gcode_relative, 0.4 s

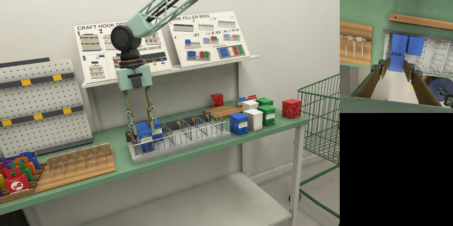R 597 879 126, 0 0 -100, 0 -100 0, 55. Base. Camera -180 981 425, 91 -26 -32, -31 -94 -12

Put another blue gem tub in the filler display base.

G91 G1 X0.4 Y0.2 Z-4.8 A0.0 B0.0 C0.0 S42.1
